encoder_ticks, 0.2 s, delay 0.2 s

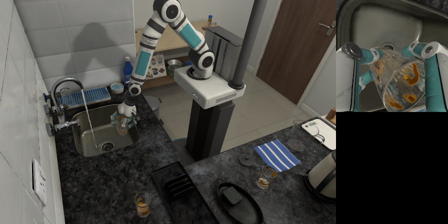R joints 3 33 128 24 -3 18, 542 -25 899, 36 -4 -93, 66 -69 28, 62, tips 0 -37 145, 39 -14 145, 24 35 145, -22 30 146, -39 -14 145. Torso joints 763. Base. Camera 797 886 1804, -39 -64 -66, -87 49 5
2077,2424,3509,2317,2017,2253,62,0,-37,145,39,-14,145,24,35,145,-22,30,146,-39,-14,145,763,0,0,2048

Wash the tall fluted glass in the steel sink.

2157,2555,3474,2116,1783,2575,47,0,-11,132,8,0,131,10,5,132,0,-7,120,-11,-1,132,763,0,0,2048
